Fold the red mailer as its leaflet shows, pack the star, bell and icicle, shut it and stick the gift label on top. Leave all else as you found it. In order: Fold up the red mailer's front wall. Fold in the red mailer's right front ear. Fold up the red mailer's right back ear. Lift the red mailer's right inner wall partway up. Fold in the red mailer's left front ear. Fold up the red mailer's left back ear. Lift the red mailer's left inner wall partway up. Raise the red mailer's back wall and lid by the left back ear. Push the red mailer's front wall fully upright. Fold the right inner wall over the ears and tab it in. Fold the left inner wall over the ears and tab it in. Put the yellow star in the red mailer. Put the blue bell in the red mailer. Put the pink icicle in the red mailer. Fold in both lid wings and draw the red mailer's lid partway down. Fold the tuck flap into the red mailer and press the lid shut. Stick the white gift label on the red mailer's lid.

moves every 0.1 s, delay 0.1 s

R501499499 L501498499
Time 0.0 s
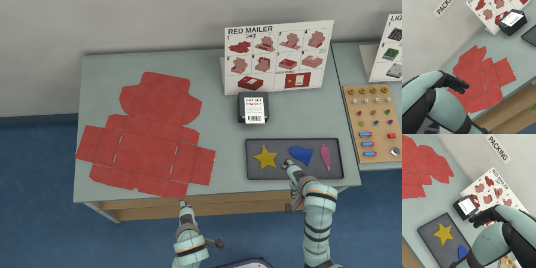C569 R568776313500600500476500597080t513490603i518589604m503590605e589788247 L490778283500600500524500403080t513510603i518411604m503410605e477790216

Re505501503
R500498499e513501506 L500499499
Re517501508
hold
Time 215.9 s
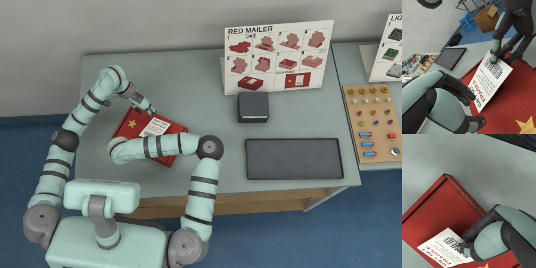C569 R450819363540542581481591462000t511532604i517539604m504541604e506772337 L449815386501600493407503537027t513480604i518441605m504441605e381802355

R499505496 L526508489497505501500
L522514489498505501500
L513518491
L505520494500501500500
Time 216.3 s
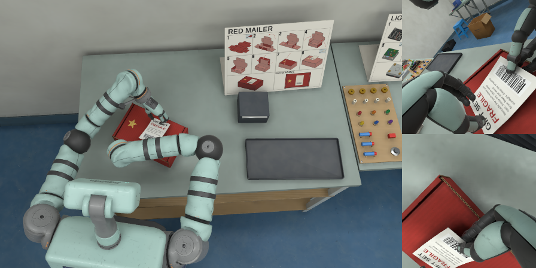C569 R450821362540542581481591462000t511532604i517539604m504541604e505773337 L458820383498599489410503543027t513480604i518441605m504441605e389802354

L501517497
L499511499
L499505499
L499504499
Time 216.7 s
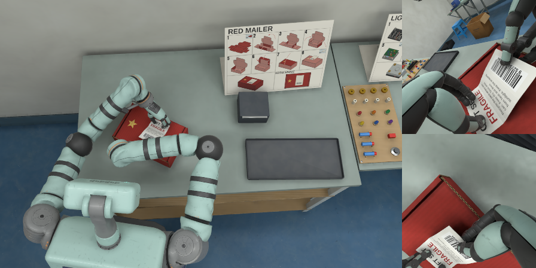C569 R450821362540542581481591462000t512532604i517540605m504541604e506773337 L459825382499599490410503544026t513480604i518441605m504441605e390807352

Lt500495499i500503499m500501500
R499498499 Lt501490498i500507498m500503499
Rt502512496i500494498m500496498 Lt501485497i500510498m500505499
Rt501504499i500498499m500499499
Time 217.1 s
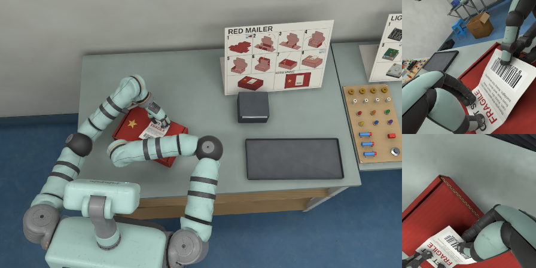C569 R450821362540542581481591462000t512532604i517540605m504541604e506773337 L459826382499599490410503544016t514473602i518447604m504442603e390807352

Rt500499500i500501500m500501500 Lt500493498i500503499
Rt500499500i500502501m500502500 Lt499512503i500491502m500498502
Rt500499499i500503501m500502500
Rt500499499i500504501m500503500 Lm500497503
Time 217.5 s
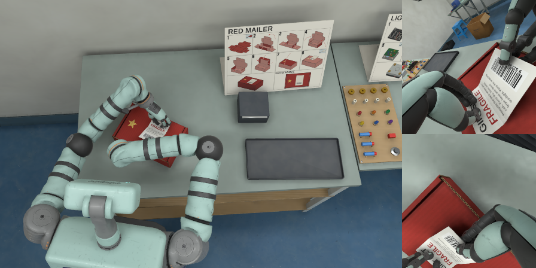C569 R450821362540542581481591462000t512530604i517540605m504542604e506773337 L459826382499599489410504544013t513471602i518446604m504443603e390807352

R500498499t500495499i500509500m500508500 Lt499511502m500497503
Rt501493501i500513499m500510501 Lt499511502m500496503
R500499500t501495501i501517498 L499499499500500500500t499511502
Rt501498501i501514497 Lt499511502
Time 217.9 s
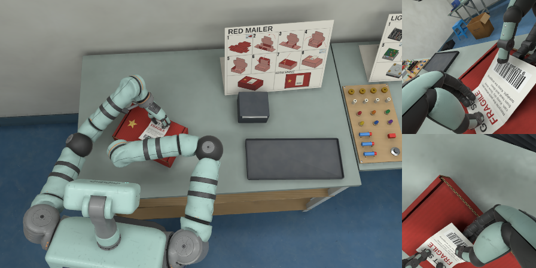C569 R450821362540542581481591462013t512525604i517550605m504551605e506773337 L459826382499599490410504544022t513477604i518441605m504443605e390807352

Rt500501500i501507499m500502500 Lt499509501m499496502
Ri501498501m500502500 Lm499496502
Rt500501500i500494502
Rm499501500 Lt500504500m500496501
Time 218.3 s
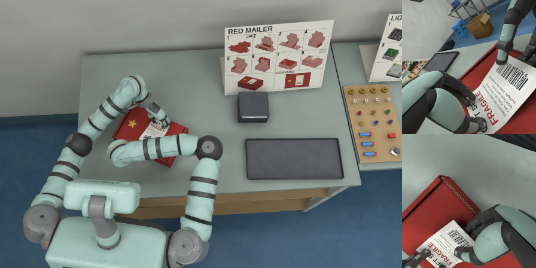C569 R450821362540542581481591462019t512525604i518558604m504554605e506773337 L459825382499599490410504544030t512484605i518441605m503441606e390807352

Rm499500500 Lt500502500
R499499499 L499504500t501501500
L499507500499499501500t501500500
R499498499m500499500 Lt501499500
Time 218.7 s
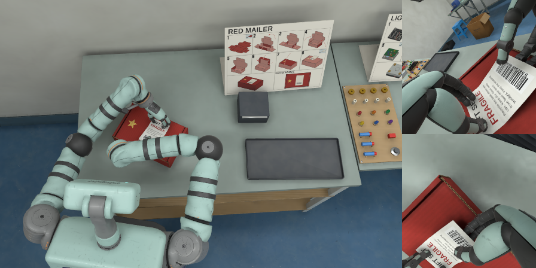C569 R450821362540542581481591462017t512525604i517554605m503555605e505773337 L459825382499599490410504544031t512485605i518441605m503441606e390807352

R500498500 L499507500t501498500
Lm500497501
R500498500 Lt501497500
R499497497 Lt501496500
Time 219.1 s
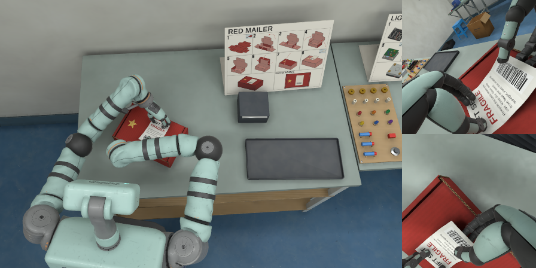C569 R449820362540542581481591462016t512525604i517554605m503554605e505773337 L459825382499599490410504543031t512484604i518441605m503440605e390807352

R498497493 Lm500498501
R496498489 Lt502495500
R493498486 Lm500499501
R491498481 Lt502494500
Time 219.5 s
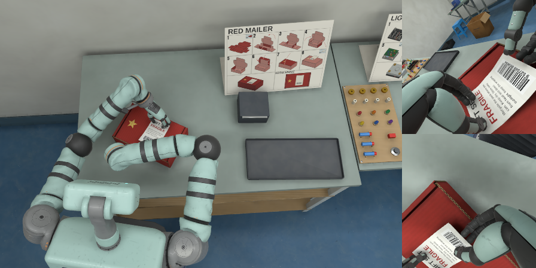C569 R448820358540542582481591463016t512525604i517554605m503554605e504771337 L459825382499599490410503543031t512484604i518441605m504439605e390807352

R490498478
R494499486 Lt502493500m499500501
R499499496
Lt502493500
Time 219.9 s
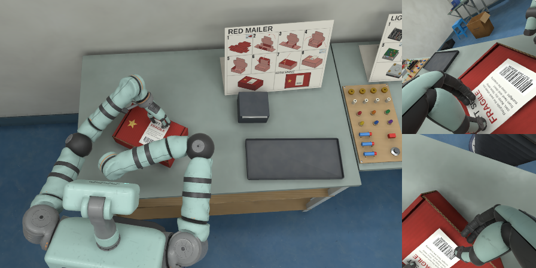C569 R444820351540542581481591463016t512525604i517554605m503554605e499767337 L458825382499599490410503543030t512483605i518441605m503439605e390807352

Lt502492499m500501500
hold
Lt502491499m500502500
hold
Lt503491499
Lm500503500
Lt503490498
hold
Lt502490498
R512495497498500500500t500494500i500506500m500506500 L499504499500500501500t501496499i500498500m500499501
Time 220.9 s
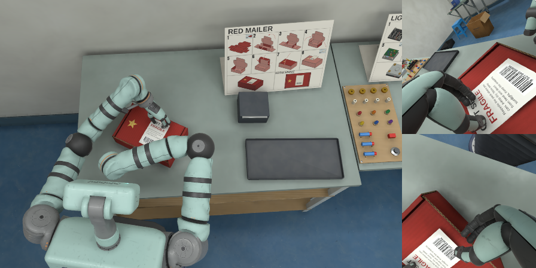C569 R444820351540542581481591462016t512525604i517554605m503554605e499767337 L459825382499599490410503543025t514479604i518441605m504441605e390807352

R533487491494500502500t500489500i500511500m500512500 L499498498503500502500t500499500
R548480487492500504500t500484500i500516500m500516500e558497484 L496496491505500500500t499504501m500498502
R553479485492500504500t500482500i500518500m501518500e562498477 L490496478505500497500t498507501m500498501
R552479484492501503500t500481500i500518500m501518500e561498471 L487499475503500496500t498507501m500498501
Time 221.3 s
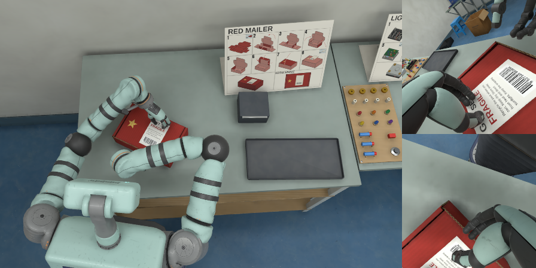C569 R457815348538549578478587456036t512516605i518564605m503564605e513765333 L458825381498600494410501543023t514475604i518439605m503440606e388808352

R551479484491501503500t500481499i500515500m500518500 L490504483m500499499
R548480486492501503500t501485499i500511500m500514500 L495506492499500498500
R541485489493501503500i500508499 L499506497497500496500
R528490493495500502500t500496499 L500507500499500500500t502501500
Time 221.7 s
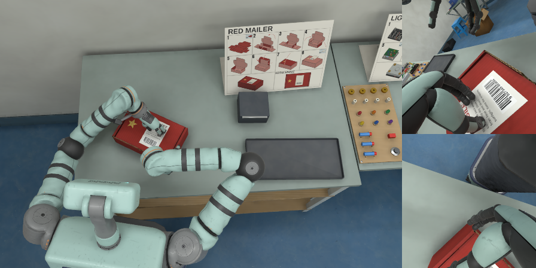C569 R481806341534561571473579445080t513492604i518586605m503587606e543763313 L455826373504600497410505543030t510482604i518439605m503439605e380815351

R512495497497500500500 L500507500503500508500t503500500
L500504499503500509500t503501500
L499498499500500501500t503501501
L493496491500500496500t501500500m500499501
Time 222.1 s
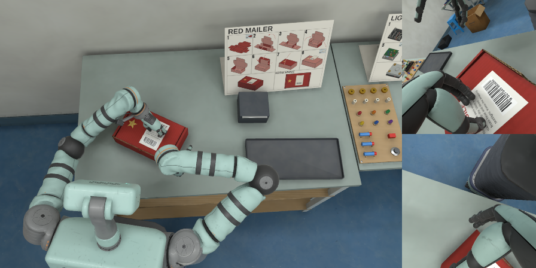C569 R486805339533564569472576442080t513489603i518589604m504589606e546763310 L455826373496600500410497543030t512483604i518440605m503440604e381812352

L486496476502500494500m500499501
L485499472502500494500t499499500
R499498498 L490504481
L496506492499500498500e498513494
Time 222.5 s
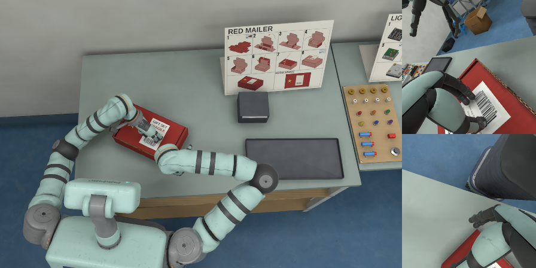C569 R486804339534564569472577442080t513489603i518589604m504589606e546763310 L450826365505600502410503543031t513482604i518439605m503438605e372819349

L498506499498500497500
L500507500499500500500t503500500
L501507499503500508500
L502507499504500510500t504500501
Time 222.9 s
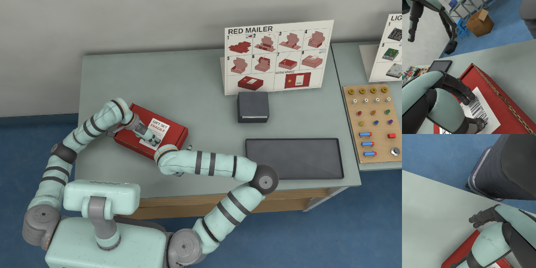C569 R486805339534564569472577442080t513489603i518589604m504589606e546763310 L450826364506600501410505543031t510482604i518439605m503438605e372820349

hold
L499506501501500502500t501500500
Lt499500500i500497501
Li500497502
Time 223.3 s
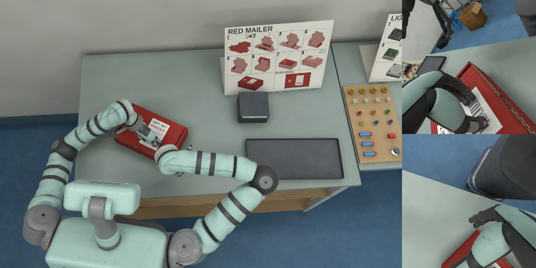C569 R486805339534564569472577442080t513489603i518589604m504589606e546763310 L450826363498600505410496543029t513482604i518441604m503440604e373817350

Li500497502m500498501
Li500496502
R499499500 Lm500498501
Li501495501
Lm500498501
Li501494501
R499498500
L498504501t500502500i501491501m500495501
L496492503499499499500t500508500i501484501m500489501
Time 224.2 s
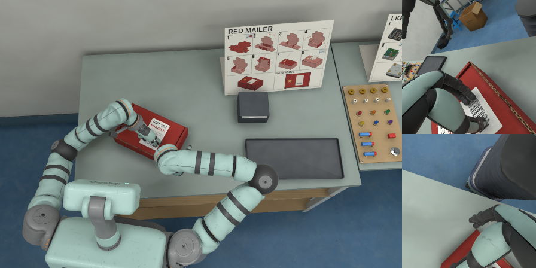C569 R486805340534564569472577442080t513489603i518589604m504589606e545763311 L450826364498600505410496543031t513483605i518440605m504438605e373817350

L492478506498498496500t500513500i501477499m500482500
L482468511498495496500t500517500i500482498m500482499
L470468517498491497500t500518500i499487499m500484499e479486503
L463475522498489498500t500517499i499493500m500488500
